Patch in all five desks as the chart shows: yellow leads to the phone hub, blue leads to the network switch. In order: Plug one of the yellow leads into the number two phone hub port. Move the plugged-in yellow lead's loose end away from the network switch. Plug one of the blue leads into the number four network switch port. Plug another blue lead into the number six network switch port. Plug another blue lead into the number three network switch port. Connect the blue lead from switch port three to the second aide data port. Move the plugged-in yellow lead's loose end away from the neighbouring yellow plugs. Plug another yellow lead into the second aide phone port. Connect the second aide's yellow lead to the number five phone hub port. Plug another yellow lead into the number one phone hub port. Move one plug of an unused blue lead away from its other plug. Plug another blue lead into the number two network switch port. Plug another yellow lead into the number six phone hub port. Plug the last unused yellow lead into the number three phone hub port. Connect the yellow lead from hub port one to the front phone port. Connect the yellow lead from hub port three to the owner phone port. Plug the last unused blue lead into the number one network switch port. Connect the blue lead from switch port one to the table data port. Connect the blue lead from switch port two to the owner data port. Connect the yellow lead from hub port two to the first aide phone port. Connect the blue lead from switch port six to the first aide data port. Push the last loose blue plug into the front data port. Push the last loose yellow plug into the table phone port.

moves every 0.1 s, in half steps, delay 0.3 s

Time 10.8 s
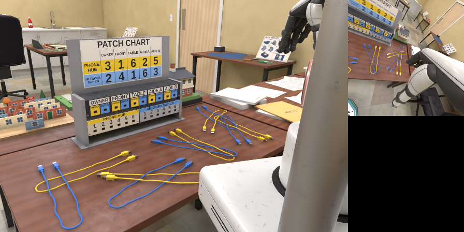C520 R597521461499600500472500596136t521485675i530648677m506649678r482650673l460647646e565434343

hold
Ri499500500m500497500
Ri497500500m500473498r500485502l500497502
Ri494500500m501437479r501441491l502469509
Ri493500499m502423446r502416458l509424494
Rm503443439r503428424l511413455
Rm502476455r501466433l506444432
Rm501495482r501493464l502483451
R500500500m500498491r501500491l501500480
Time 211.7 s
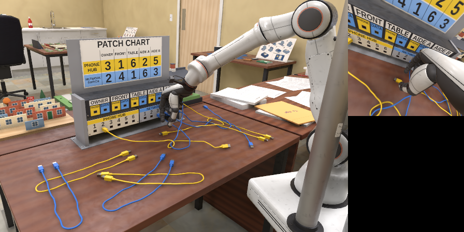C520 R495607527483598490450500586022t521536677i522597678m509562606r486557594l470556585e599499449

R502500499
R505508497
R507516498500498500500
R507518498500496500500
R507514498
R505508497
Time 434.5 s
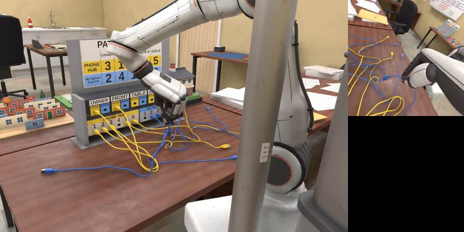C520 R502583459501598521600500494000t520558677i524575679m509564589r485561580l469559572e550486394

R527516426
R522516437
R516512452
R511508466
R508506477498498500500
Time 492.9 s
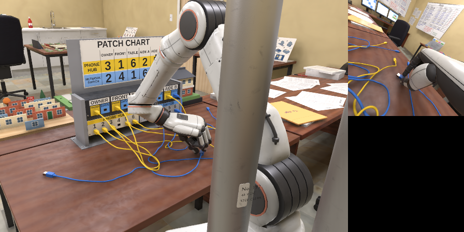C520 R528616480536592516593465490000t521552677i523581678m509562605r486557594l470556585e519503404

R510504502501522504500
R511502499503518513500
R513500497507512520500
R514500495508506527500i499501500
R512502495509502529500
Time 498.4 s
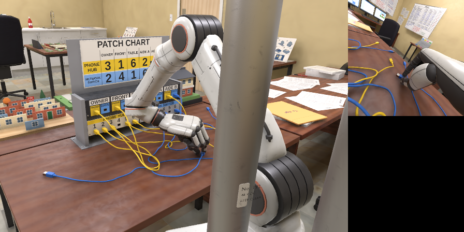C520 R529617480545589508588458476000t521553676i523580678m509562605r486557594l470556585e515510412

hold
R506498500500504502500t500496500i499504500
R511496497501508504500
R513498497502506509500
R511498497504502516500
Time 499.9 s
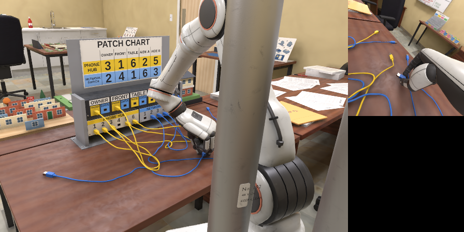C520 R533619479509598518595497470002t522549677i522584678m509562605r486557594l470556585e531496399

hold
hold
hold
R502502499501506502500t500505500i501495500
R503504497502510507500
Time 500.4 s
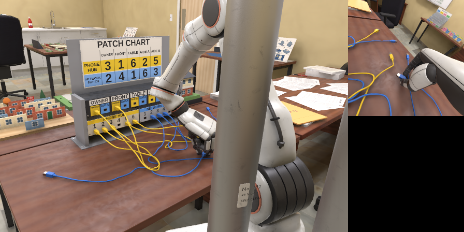C520 R533619479509598518595497470003t522549677i522584678m509562605r486557594l470556585e531496399

R503506497t500502499i500498499
R502508499t501507497i501494497m500500498r500500498l501500498
Rt501512496i502489496m500499495r500500496l501500496
Rt501514496i502487496r500500496
R504508499499504498500t501513496m500500495r500500496l501501496
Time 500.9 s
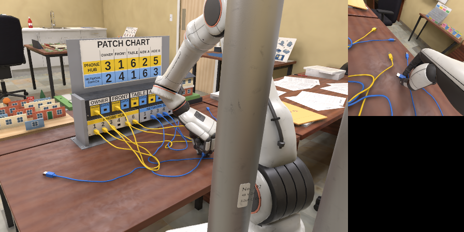C520 R533619479506598519594501466001t522550676i523583678m509562605r486557593l470556584e531496399

R505508497499506498500m500500495r500500496l501501496
R505512497r500500496
R505514497500502500500m500500496r500501496l500501497
Rm500500496r500501496l500501497
hold
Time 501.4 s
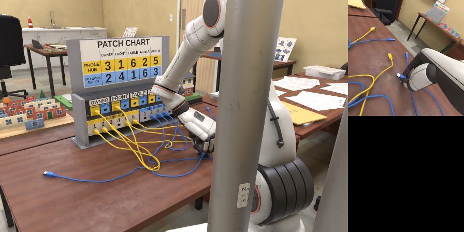C520 R532619479507598519593500464000t521551676i523582678m509562597r486557587l470557578e531496399

R504514499m500500496r499501496l500501497
hold
R504512499t502517495i503485495m500501497r499502498l500501498
R504504499t503529489i505473488m500501499r500502500
R504492499t504538484i506465483m500501499r500502500
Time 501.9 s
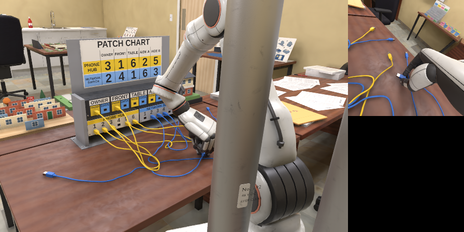C520 R533619479506598519593501463000t521551676i523581678m509562591r486558581l469558573e531496399

R504478499m500501499r500502499
R502468499t505535486i504467485l500501499
R500478498t506527490i503474489m500501498r499502498
Rt506520493i502481492m500501497r499501497l500501498
Rt506516495i501484494
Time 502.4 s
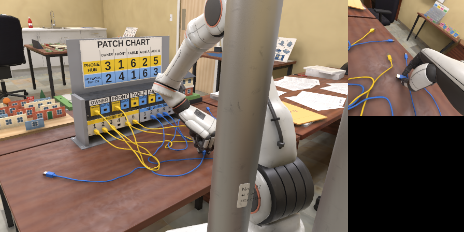C520 R533615478507598518593500463000t519552676i525581678m509564590r486561580l469559573e532495398

Rm500500499r500500499
Rm500500501l501500501
hold
hold
R498482501
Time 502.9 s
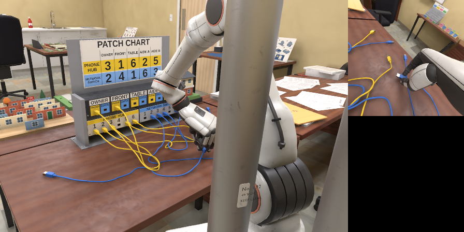C520 R533614478507598518593500463000t522552676i523581678m509565587r485561578l468560571e532495397

R492466508500498500500
R476456521500488500500
R461454532500476500500t503519493i502482493m500499501r500500501l501499501
R451454539500464500500t503518494i502483494
R451458539500458500500i502484494
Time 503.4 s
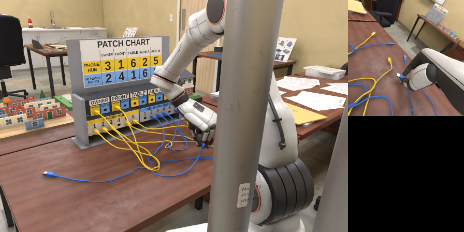C520 R529607482506598519595500469000t522552676i523581678m509565588r486561579l469560571e532494396

R453462540502454500500t503521493i503480493
R453468540502454500500t503525491i504476491
R453474538502454500500t504529489i505473489
R453480540502454500500t505532487i506469486
R451486539501454502500t506536485i507466484
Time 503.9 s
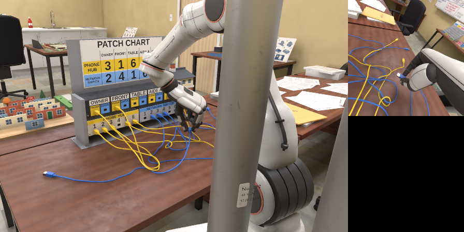C520 R516598492499598519600500505000t521552676i523582678m509564589r486561580l469559572e531493392

R451492541501454502500t506537484i507464483
R445496548501454502500
R440502551503454503500
R445512548503464503500
R454518542503478503500
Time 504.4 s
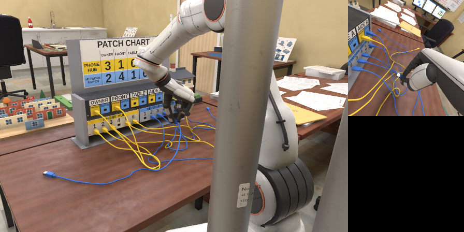C520 R500595506491598516586500551000t522552676i523581678m509564589r486561580l469559572e530494393

R469522532501488502500
R483520518
R494510507
R500502502t505534485i507467484r500500499
Rt504527489i505473488m500501499r500501498l500501499
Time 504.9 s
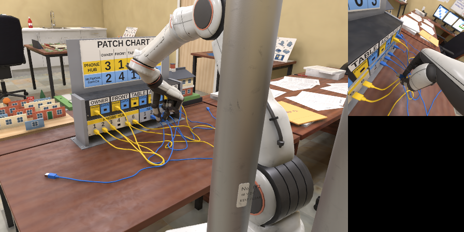C520 R490600514488598514577500564000t522552676i523581678m509564589r486561580l469559572e526498399

Rt503520493i504480492m500501498r499501497l500501498
R500500500t502515495i502485495r499501498l500501499
R489506510501504502500t502514496i502487496m499500500
R478512523503508503500t502512496i501488496m500500501r500500501l501499501
R467518533503512503500t502513496i502487495
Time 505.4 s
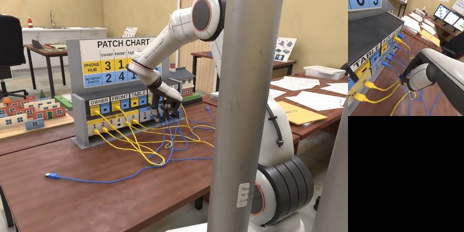C520 R489600515487598515577500563000t521552676i523582678m509565587r485562578l468560571e526498400

R464516538505514503500t502515496i502485495l501499501
R467512535505512503500t503517495i503483494m500500501
R474506529503506503500t503519494i503482494
R483500520501502502500t503520493i504479493
R491498512t503522492i504478491
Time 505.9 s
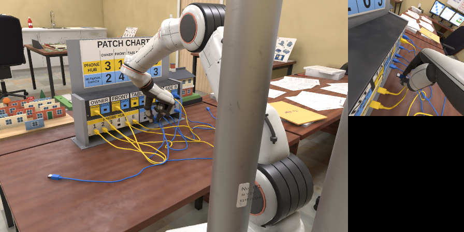C520 R480604525487597520584501554000t522552676i523582678m509564588r485562579l468559572e518507408

R497498505t502519493i503481492
Rt502512496i501488495
Rt502509497i501491497
hold
hold
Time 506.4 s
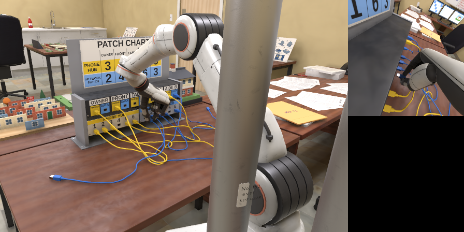C520 R478605527486597520584501554000t521552676i523582677m509565589r485562579l468559572e516510411

hold
R497498503500492500500
R492498508500484500500
R492498508500488500500
R496498507t501511497i501489497
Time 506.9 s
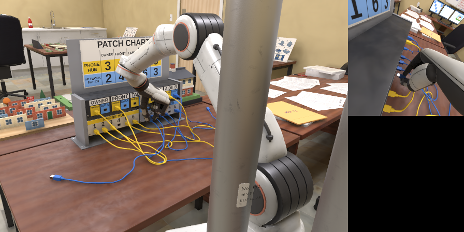C520 R477605528485597519582501558001t522551676i523582678m509565589r485562579l468559572e516510411

R497498505t501509497i501491497
R497498503
hold
R500498502t502512497i502488497
Rt502514496i502486496
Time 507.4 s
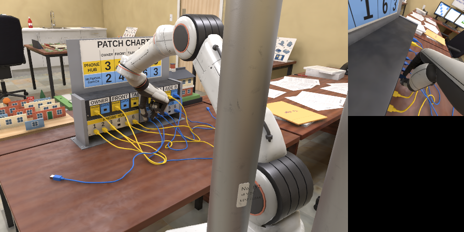C520 R476605530485597519580501560001t521551676i522582678m509565589r485562579l468559572e516510412

R500498502t503516495i503484494
Rt503518494i503481493
Rt503520493i503480492
Rt504521493i504479492
R500498500
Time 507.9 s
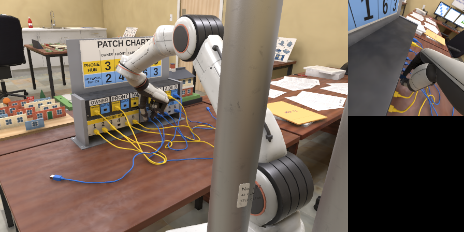C520 R476605530485597519580501560000t521552676i523582678m509565589r485562579l468559572e516511412

R503498497
R503498495
R506498493
R508498492t502515496i502485495
R508498492t501509497i500491497
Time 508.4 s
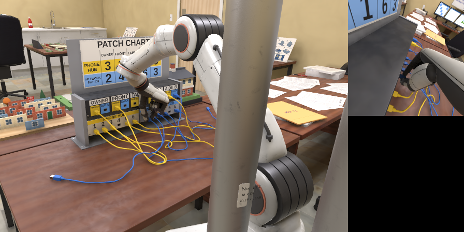C520 R476605529485597519580501560000t522552676i524582678m509565589r485562579l468559572e516510412

R506498493
hold
hold
hold
R501500502
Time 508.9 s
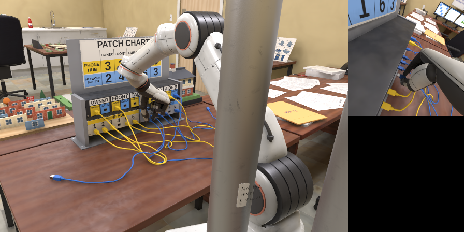C520 R477605528485597519580501561001t521551676i522582678m509565589r485562579l468559572e517509411

R499500506
R497500505
R497498505
R497498503
R497498503
R499498504
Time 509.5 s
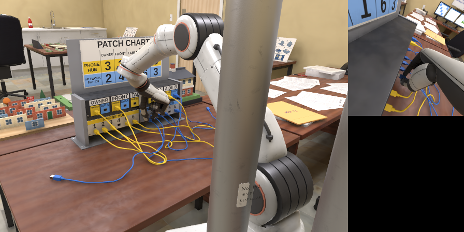C520 R476605529485597519580501561001t521551676i522582678m509565589r485562579l468559572e516510412

R499498504t502510497i502489496
Rt503513497i502487496
Rt504515496i503485495
Rt504517494i503483494
Rt504519493i503481493
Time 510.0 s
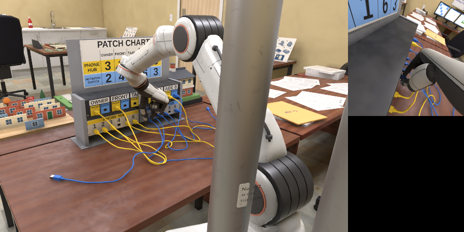C520 R476605530485597519580501560001t520551676i523582678m509565589r485562579l468559572e516511412

Rt504521493i503478492
R500498500t505521493
R501498496
R503498495
R506498493
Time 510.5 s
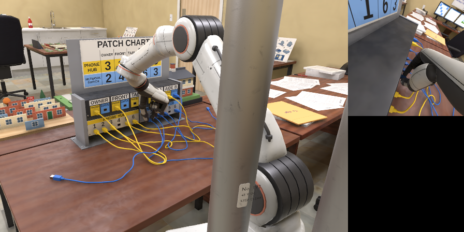C520 R476605530485597519580501560000t520552676i522582678m509565589r485562579l468559572e516511412

R508496492t503515496i503485495
R509496490t502509498i501491497
hold
Ri501491497
hold
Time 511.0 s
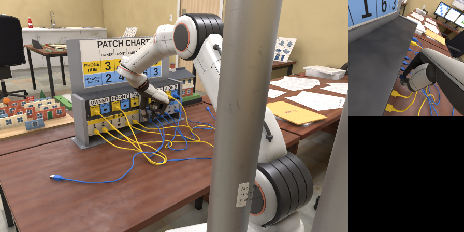C520 R477605529485597519580501561000t521552676i523582678m509565589r485562579l468559572e517509411

hold
R501496502
R500496506
R500496506
R499498506
R497498505
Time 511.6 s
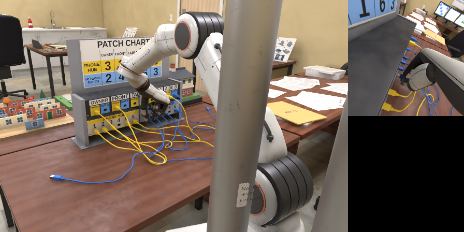C520 R477605529485597519580501561001t521551677i522582678m509565589r485562579l468559572e517510411

R497498503
R498496501
R497498503t503512496i502488496
Rt502514495i502486495
R499498504502498500500t503516494i503484494
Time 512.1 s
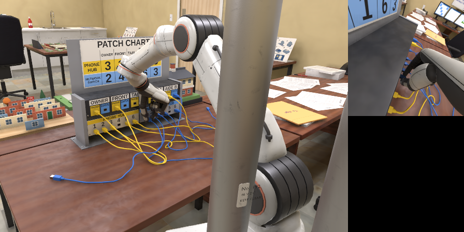C520 R476605530485597519580501560001t521551677i522582678m509565589r485562579l468559572e516511412

Rt503518494i503482494
Rt503521493i503481493
R498496501t504522493i504480493
R498496500
R500498498
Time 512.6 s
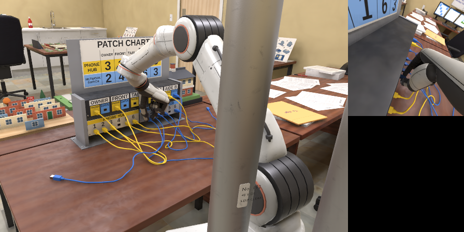C520 R476605530485597519580501560000t521552676i523582678m509565589r485562579l468559572e516511412

R503498497
R505496495
R506496493t503520493i503478492
R508496492t502514495i501484494
R506498493t502508498i500490497
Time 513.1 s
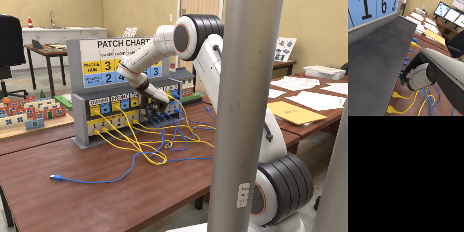C520 R477605530485597519580501561000t522553676i524582678m509565589r485562579l468559572e516510412

hold
Ri501491497
hold
hold
R498500500
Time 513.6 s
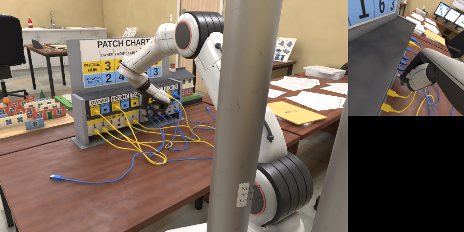C520 R477605529485597519579501561001t522551677i523582678m509565589r485562579l468559572e517509411

R496502499
R494500500
R495498505
R497498505
R499498504
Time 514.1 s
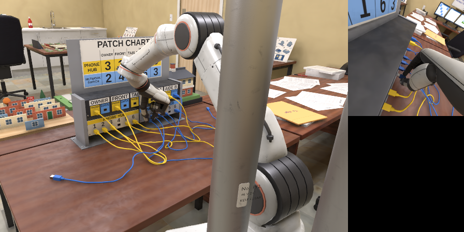C520 R476605529485597519579501561001t522551677i523582678m509565589r485562579l468559572e516510411

R500496502
R500498502
hold
hold
Rt502512496i501489496
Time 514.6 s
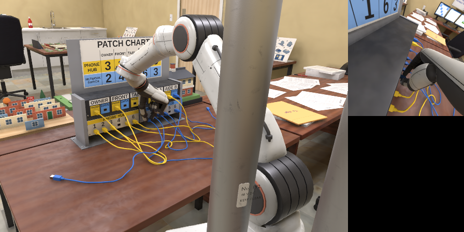C520 R475605530485597519579501561001t521551677i523582678m509565589r485562579l468559572e516511412

Rt503515495i502487495
Rt502512496i501489496
R503498497t502510497i501491497
R505498495
R508498494
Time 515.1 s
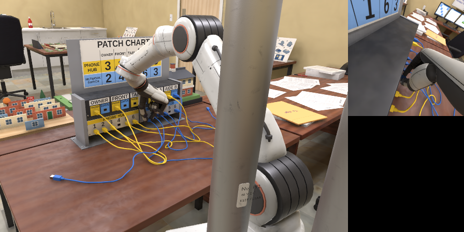C520 R475605530485597519579501561000t521551676i523582678m509565589r485562579l468559572e516511412

R508496492
R509496490
R508498492
R505498495
hold
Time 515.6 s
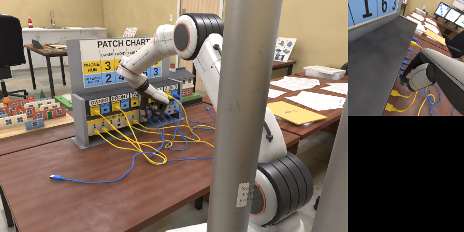C520 R477605528485597519579501561001t521551676i523582678m509565589r485562579l468559572e517509411

hold
R501500502
R499500506
R498500508
R496498507
R497498505
